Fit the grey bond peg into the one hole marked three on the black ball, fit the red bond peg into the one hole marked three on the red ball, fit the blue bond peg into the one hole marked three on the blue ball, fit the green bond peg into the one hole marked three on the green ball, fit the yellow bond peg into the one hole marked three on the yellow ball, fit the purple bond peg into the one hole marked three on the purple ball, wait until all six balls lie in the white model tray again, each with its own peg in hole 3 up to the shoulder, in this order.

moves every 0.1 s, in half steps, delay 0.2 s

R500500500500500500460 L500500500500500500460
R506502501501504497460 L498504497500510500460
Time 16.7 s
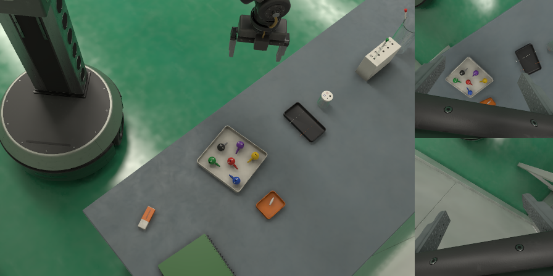C565 R360740375500600500600500494110e303659401 L546748419500600500600500493110e508666468

R514508503502510492460e496500501 L494510492500524500460
R531516503506522484460e486512490 L491520482500548500460
R549526506508536476460e477536472 L489530473500572500460
R568534505511548466460e467562457 L487538466500590500460
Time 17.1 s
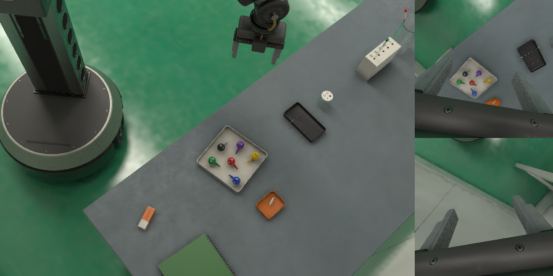C565 R363741376505600501599495486069e302660401 L545750417500600500597500477076e508667467

R575538505512554461463 L484544462500598500468
R578536506511556459500 L483544463500600500500
R579534507511556459500 L484542465500600500500
R581534506511556459500 L484542465497600499500
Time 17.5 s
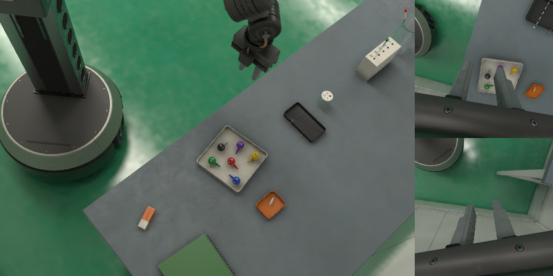C565 R376748377527596503587477456019e298670394 L543757411500600501568501427030e508667462

R582536503512556456500 L486542464497600499500
R582536503514556457500 L484544462498600501500
R579536503517554457500e503604472 L484542462500598500500
R581536506523550456500e505616475 L483542463500600500500
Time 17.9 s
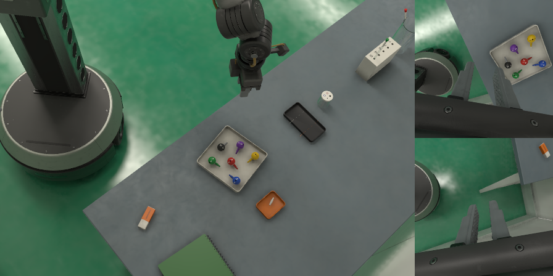C565 R394756378556583494549461422018e294691385 L539767403500600500496500400030e508669452

R579534507529544454500e509626482 L484542465499600498500
R578534508537536451500e506632491 L484542465497600499500e495506474
R578534508542532451500e506642498 L486542464498602501500e487508444
R577532507542528451500 L484542462500600500500
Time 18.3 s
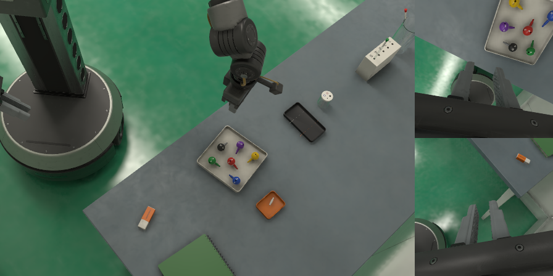C565 R408762379573567488514468406018e295708382 L536775396500600500439500421030e506670444

R577532507543528450500 L484544462500600500500
R574532506543528450500 L483542463500598500500
R575530508542528451500 L486540464500600500500
R572530507540528452500 L487542466498600501500
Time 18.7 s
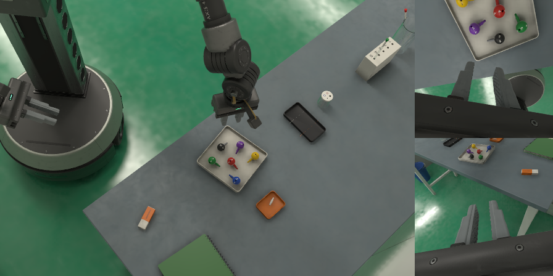C565 R425769380591539488486503401018e299745385 L533785388500600501401500488030e502673429

R565528504538526456500 L485542467498596501500
R552524502531522463500 L487536473498582501500
R534514501521514474500 L490524478500558500500
R518508502512508485500 L494512487499534498500
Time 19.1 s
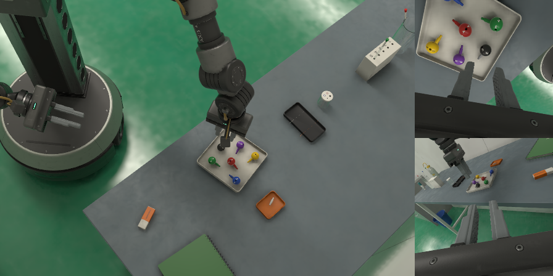C565 R439775381597516479475534410018e308770397 L530793381500600500414500552030e499678418

R507502503
R501500502 L498500501498502501500
hold
L500500500500500500500
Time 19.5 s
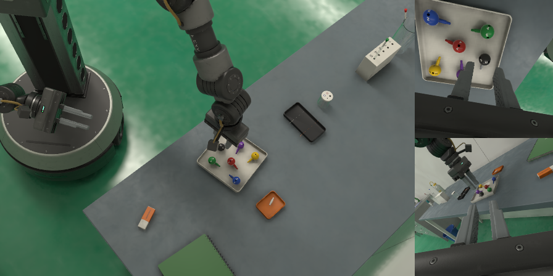C565 R441776381597511476474541412018e310774401 L529795379500600500423500564030e497679415

L500502500
L498512501
L499526503
L501540504500502500500
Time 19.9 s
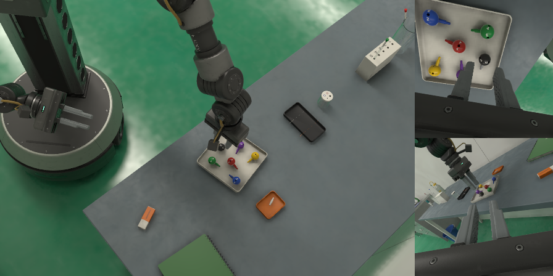C565 R441776381597511476474541412018e310774401 L529796379500600500423500564030e498679416

L502546503
L499542503
L499532503
L498520501
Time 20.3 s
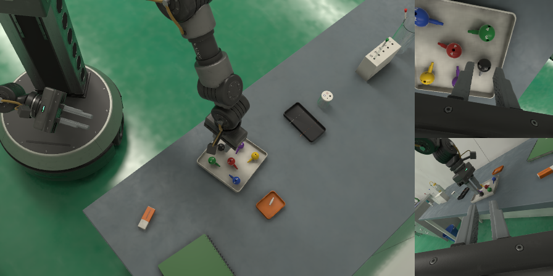C565 R441776381597511476474541412018e310774401 L530804380500600500424500565030e499685414

L500514500
L500508500
hold
hold
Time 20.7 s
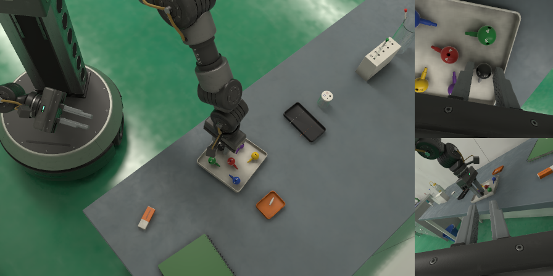C565 R441776381597511476474541412018e310774401 L530808380500600500424500565030e500689413

hold
hold
L500500500500500500470
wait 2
L498498501
hold
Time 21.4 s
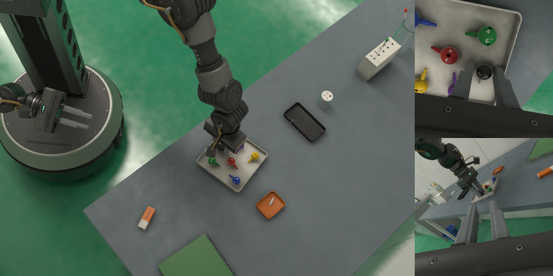C565 R441776381597511476474541412018e310774401 L530808380500600500424500565025e500689413

R500498500508502497500 L498490501
R500498500522502493500 L500476500
R503498501545504489500 L490450499501492502500
R504498499568508483500 L476426499505478504500
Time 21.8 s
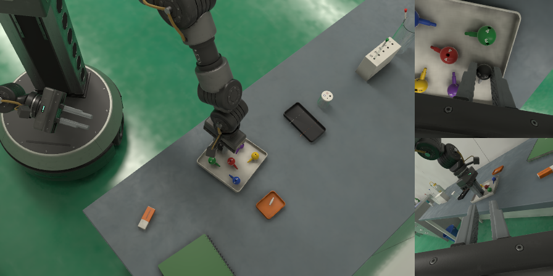C565 R441776381597511476474542413018e310774401 L529808380500600500424500565022e500689413

R504498499585510479500 L446426498508452509500
R503498498593510477500 L414444497513424513500
R505496497596510474500 L391462496518404517500
R508496497594512476500 L386470494519400518500
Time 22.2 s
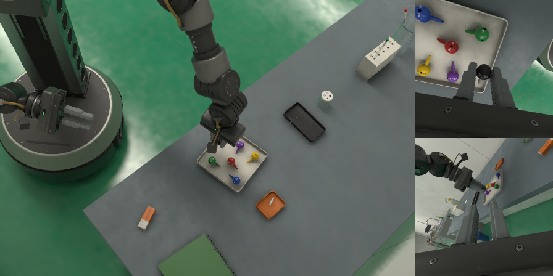C565 R442776381597511476477577440018e313780406 L525796380497600502415496552022e498679416

R508498497594512476500 L386472494519398518500
R509498499594510476500 L385470493523398516500
R506498498594510476500e527520533 L386468494529400514500
R506496498597510476500e518508517 L383468494538400513500
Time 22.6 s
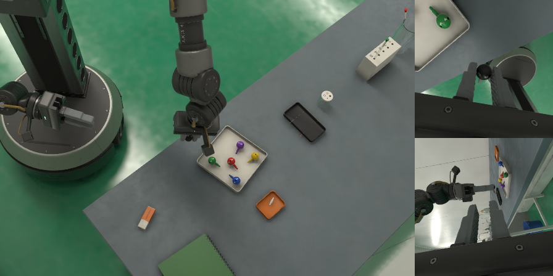C565 R443775380597510476490599504018e318787414 L502789379482598507403483485022e499675421

R504498495595510477500e506496498 L386470494542404513500
R505498497594510476500e502492492 L386470494542404513500
R506498498594512476500e503494493 L390470497537414512500
R507496500597512476500e503494493 L396474499531428511500
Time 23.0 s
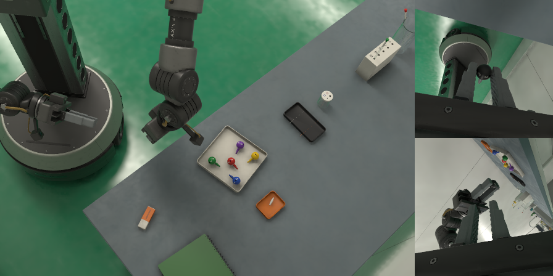C565 R445775380597511477510570571018e322788418 L476781377465593512444490418022e502678423

R507496500594510476500e503492491 L418482504522454507500
R505498497592510475500e503492493 L446490505509478503500e500500500
R504498495578508479500e504496495 L472496504
R503498498556506487500e501494494 L489498502
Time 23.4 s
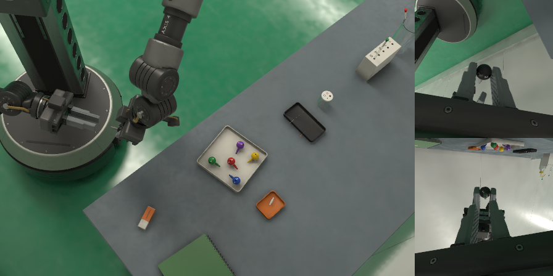C565 R446774380597510476522517596018e322787417 L459777377455588512483504402022e504681424

R503498501532502493500
hold
R498500501502500499500
hold
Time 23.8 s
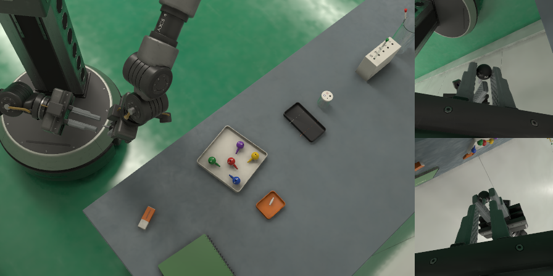C565 R447774379597511476526473593018e323786416 L456776378454588511485505401022e503680424

hold
R500500500500500500500e497496492
Re487484477
Re480472463
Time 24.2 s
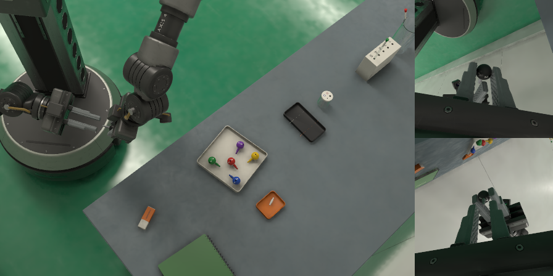C565 R447774379597510476526473593018e323787416 L455777377454588511485505401022e503680424

Re478464457
Re481462457
R505498497500498500500e493464464
R514496496501494502500e504466471
